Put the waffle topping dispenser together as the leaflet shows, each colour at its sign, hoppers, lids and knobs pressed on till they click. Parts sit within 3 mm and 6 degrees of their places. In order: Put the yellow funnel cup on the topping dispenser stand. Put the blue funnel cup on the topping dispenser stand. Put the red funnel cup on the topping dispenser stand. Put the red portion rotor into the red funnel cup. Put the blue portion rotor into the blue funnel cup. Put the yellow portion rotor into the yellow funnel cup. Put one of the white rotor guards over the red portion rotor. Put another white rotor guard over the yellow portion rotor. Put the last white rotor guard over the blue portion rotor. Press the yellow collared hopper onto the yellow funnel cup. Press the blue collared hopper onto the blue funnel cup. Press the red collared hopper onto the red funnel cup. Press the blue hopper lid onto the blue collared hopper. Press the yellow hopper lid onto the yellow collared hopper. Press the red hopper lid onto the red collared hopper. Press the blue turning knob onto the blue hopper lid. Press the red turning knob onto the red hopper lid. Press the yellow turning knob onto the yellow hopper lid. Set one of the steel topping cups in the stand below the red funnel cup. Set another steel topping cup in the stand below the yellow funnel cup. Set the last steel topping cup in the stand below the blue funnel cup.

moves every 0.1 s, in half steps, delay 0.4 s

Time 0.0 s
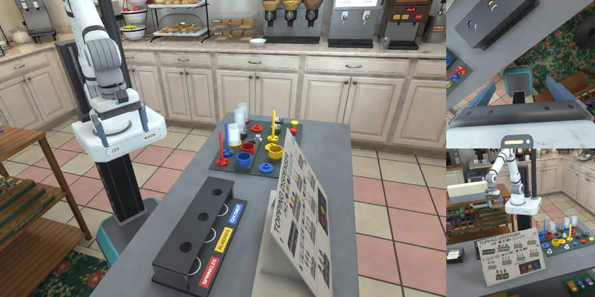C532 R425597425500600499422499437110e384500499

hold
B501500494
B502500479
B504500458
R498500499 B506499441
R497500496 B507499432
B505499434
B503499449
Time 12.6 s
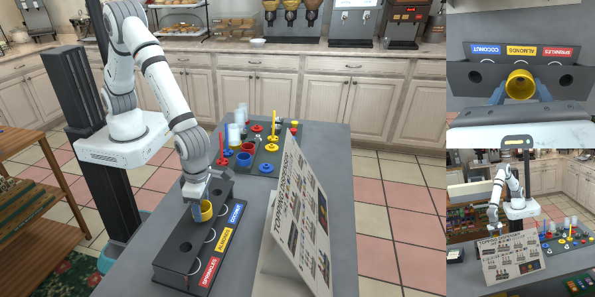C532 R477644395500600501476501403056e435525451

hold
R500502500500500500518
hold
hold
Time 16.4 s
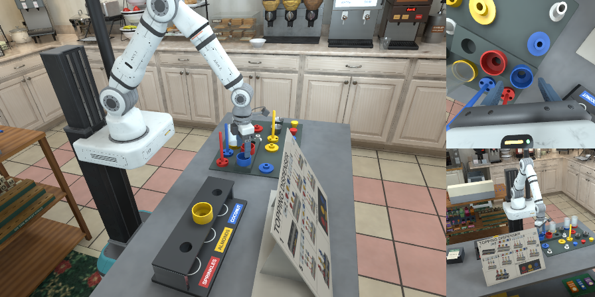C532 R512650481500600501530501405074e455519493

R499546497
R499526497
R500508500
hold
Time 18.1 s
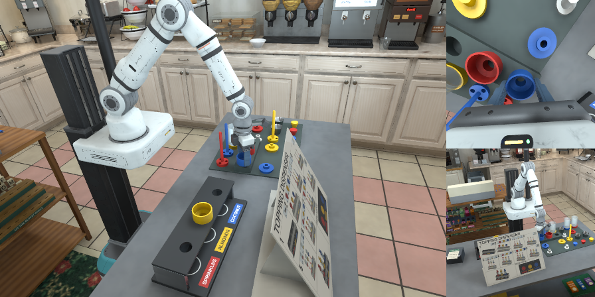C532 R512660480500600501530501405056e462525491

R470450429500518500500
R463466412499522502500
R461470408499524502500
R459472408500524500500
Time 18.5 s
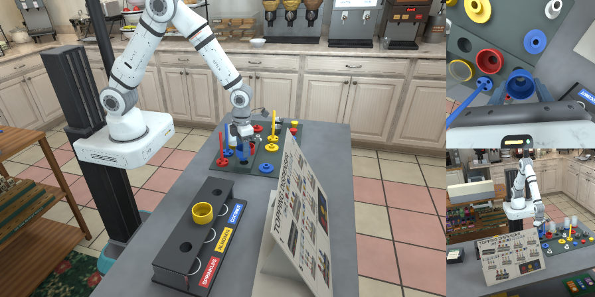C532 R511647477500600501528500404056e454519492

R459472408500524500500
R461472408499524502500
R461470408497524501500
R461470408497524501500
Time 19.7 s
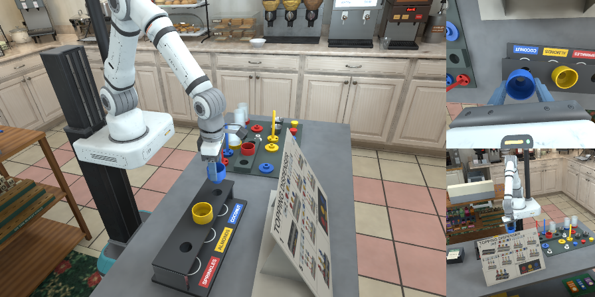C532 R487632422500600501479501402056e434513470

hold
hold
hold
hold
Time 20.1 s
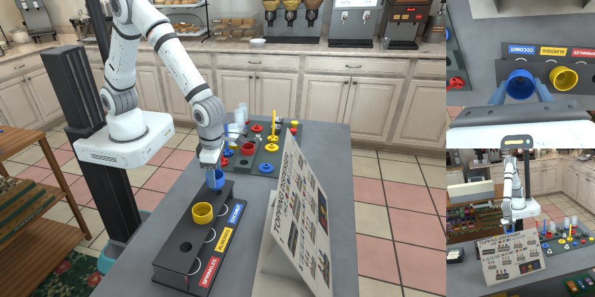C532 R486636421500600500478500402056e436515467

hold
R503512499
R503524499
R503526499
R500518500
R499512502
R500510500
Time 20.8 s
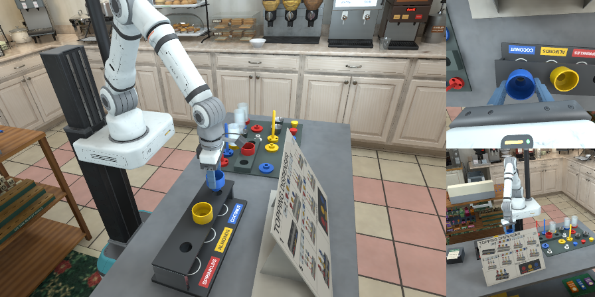C532 R486637421500600500478500402056e437516467

R500506500
hold
hold
hold
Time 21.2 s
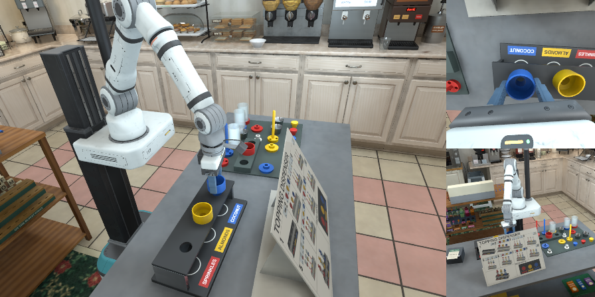C532 R487641421500600500478500402056e438518465

hold
R500508500
R500516500
R500520500
R500518500
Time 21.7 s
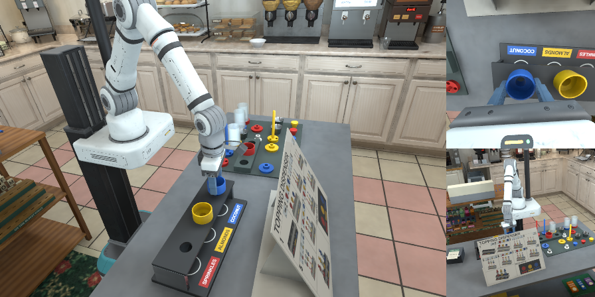C532 R487642421500600500478500402056e439518465

hold
hold
hold
R500504500500502500518
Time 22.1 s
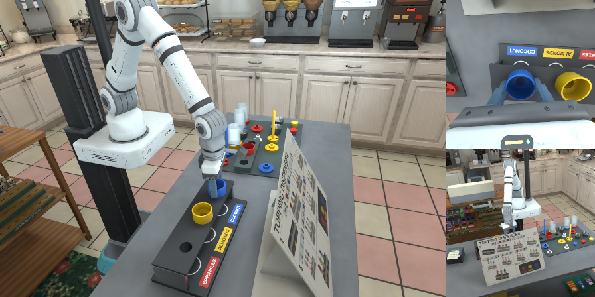C532 R487646420500600500478500402056e440519464

hold
hold
R500502500
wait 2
R500486500
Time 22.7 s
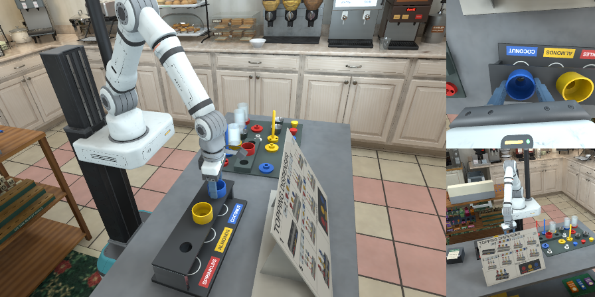C532 R487646421500600500477500403060e441520463

R500464500
R504448514500498500500
R512442536
R525456563500496500500
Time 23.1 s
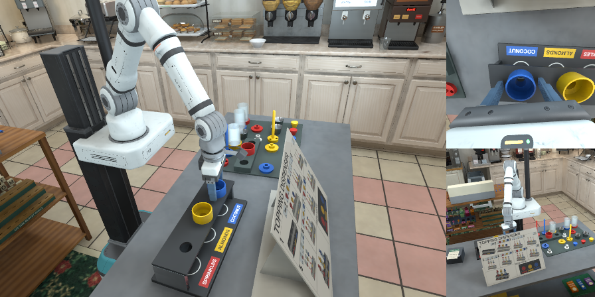C532 R487647421500600500477500403074e441520463

R534480584500494500500
R538498595500494500500
R540504599500494500500
R539504600500494500500
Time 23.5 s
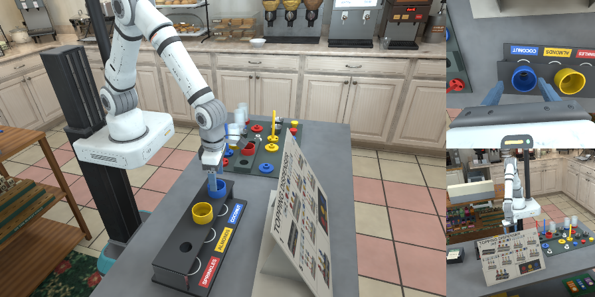C532 R488637424500600500478500402074e437515468

R539504600501494498500
R537504600503494499500
R537504600502494501500
R537504600500494500500
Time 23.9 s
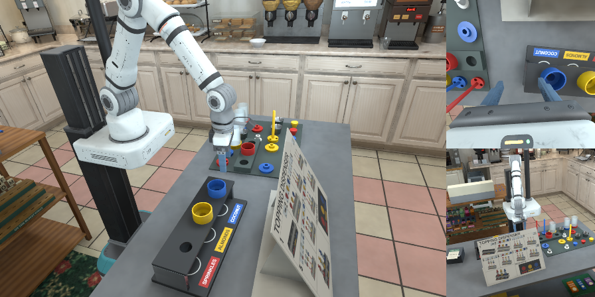C532 R496635443500600500483500402074e439512479

R540504599500494500500
R540504599503494499500
R540506599503494499500
R536520590
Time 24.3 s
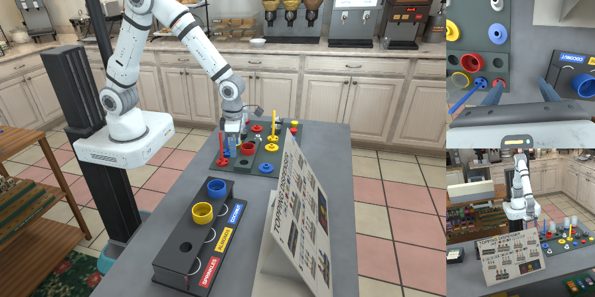C532 R504636465500600500487500401074e443512488

R529544577500496500500
R520558552
R511556526
R502538508
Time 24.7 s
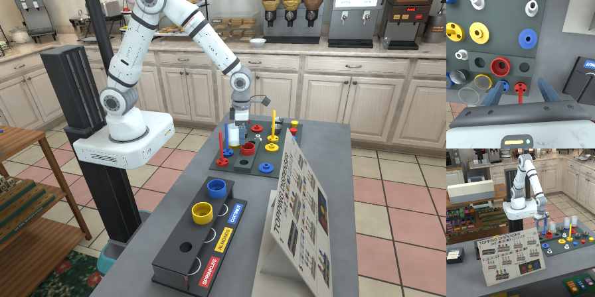C532 R513637486500600500491500400074e448513497

R499516502
hold
hold
hold
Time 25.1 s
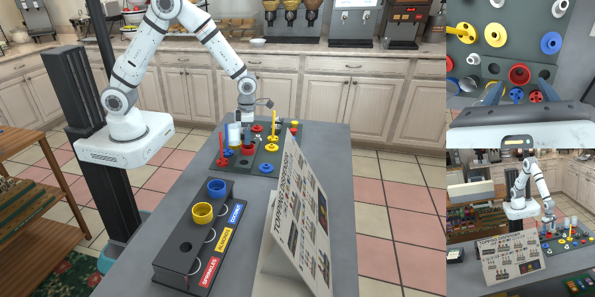C532 R517647498500600500493500400074e457519502

hold
R500522500
R500544500
R502554501
R502546501
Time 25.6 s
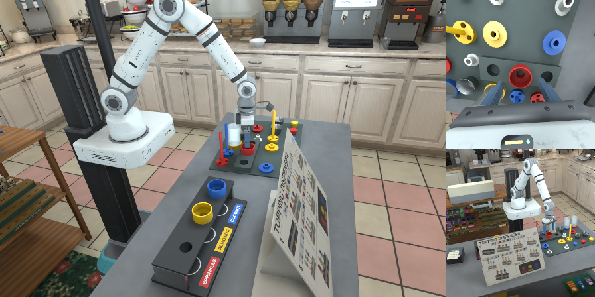C532 R517649498500600500493500400074e458520502

R500526500
R500508500
hold
hold
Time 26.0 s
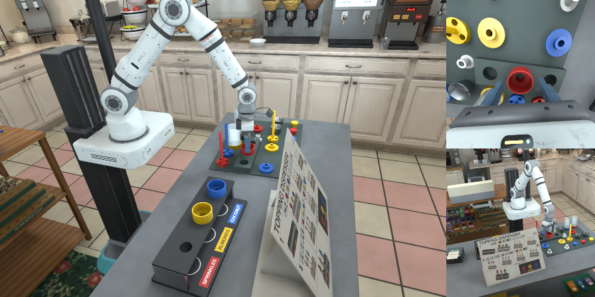C532 R518657498500600500493500400074e462524502

hold
R500500500500500500478
hold
hold
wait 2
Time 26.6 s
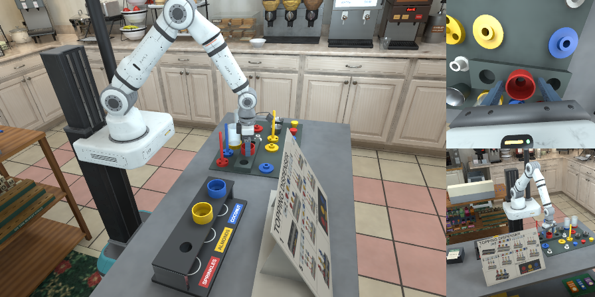C532 R518660498500600500493500400074e464526502

hold
R500486500500500500495
R500464500
R498436499
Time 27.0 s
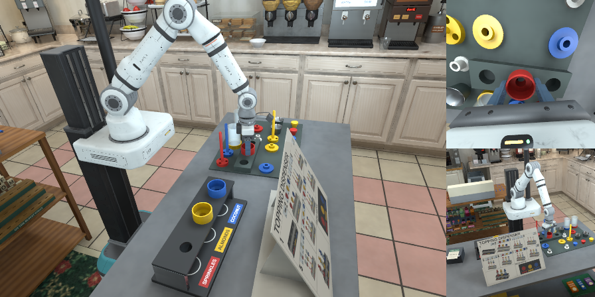C532 R518661498500600500493500400057e465526502

R497412494
R491404479
R482410457
R474432434500502500500
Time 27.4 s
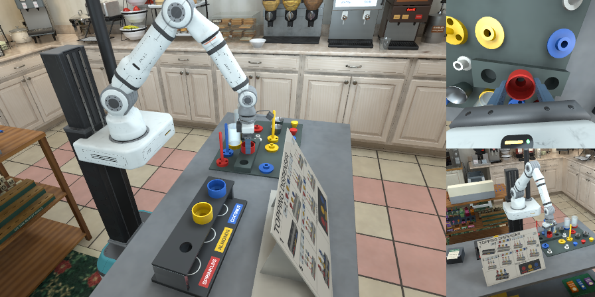C532 R518657498500600500493500400056e463524502

R468456415
R465474404500504500500
R463486400
R460490401499502502500
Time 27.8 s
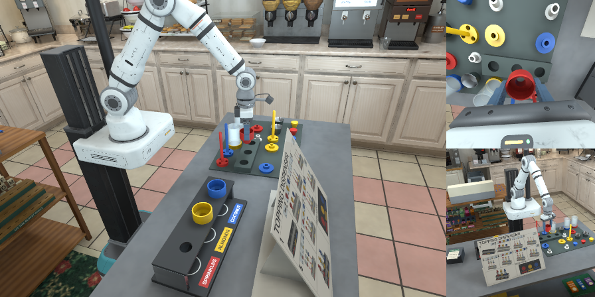C532 R516638494500600500493500400056e450514500

R460492401499504502500
R461490400
R461490400498502499500
R461490400498504499500
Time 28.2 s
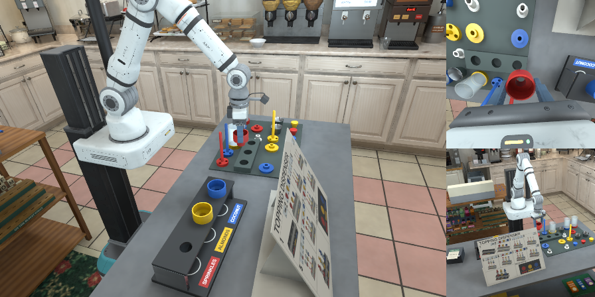C532 R509631474501600501491501400056e442511492

R461492400
R463492400499504502500
R463490400
R462490402500502500500
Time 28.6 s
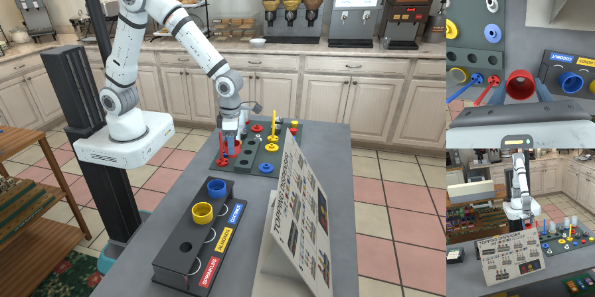C532 R500629453500600501489501401056e438510484

R461490400498504499500
R461492400
R461492400500504500500
R463490400
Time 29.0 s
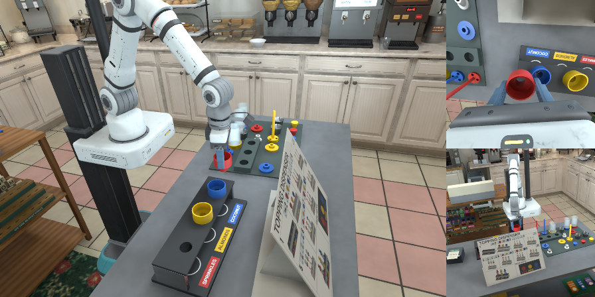C532 R492627431500600501486501401056e434511475

R461490400
R460492401497504501500
R461492400
R463496400
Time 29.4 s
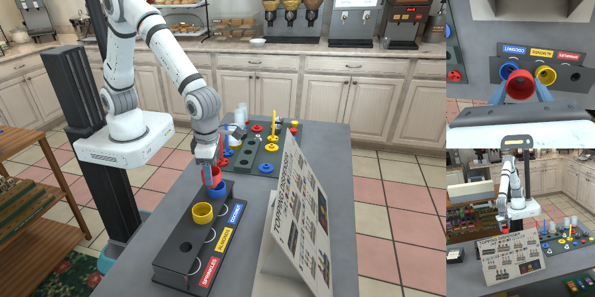C532 R483626410500600501484501401056e431514465

R462504402500504500500
R468522417
R478548440
R487558468
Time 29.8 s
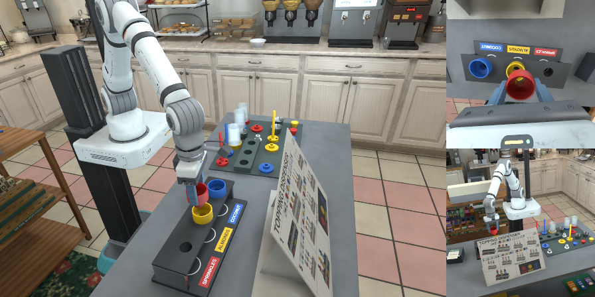C532 R475624388500600500481500402056e429519454

R495546488
R497526496
R499516502
R500510500
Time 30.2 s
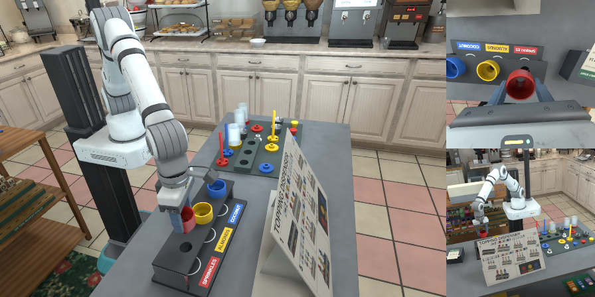C532 R468628371500600501480501402056e428528443

hold
hold
hold
hold
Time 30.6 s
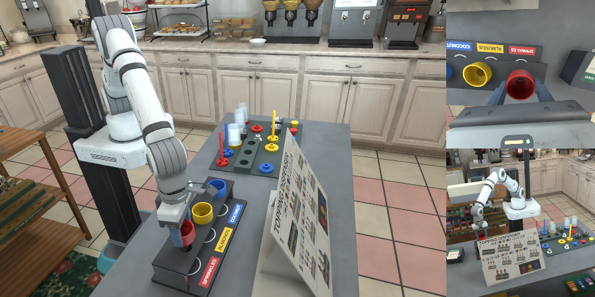C532 R467636369500600500480500402056e429531440

hold
R499510502
R499522502
R499524502
R498518499
R498512499
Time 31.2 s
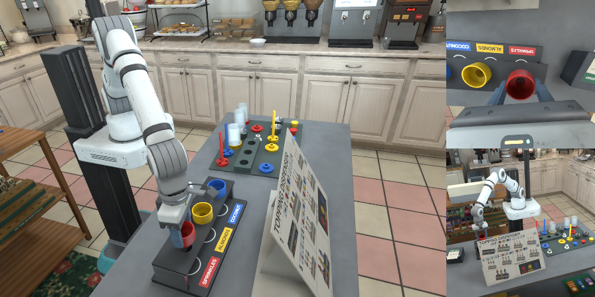C532 R467636369500600500480500402056e429532440

R500510500
hold
hold
hold
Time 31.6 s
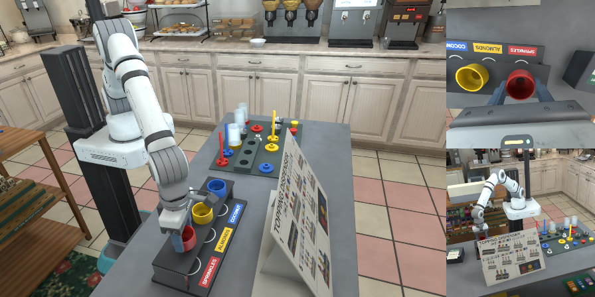C532 R467641369500600500480500402056e430533438

R500508500
R500516500
R500520500
R500516500
R499510502
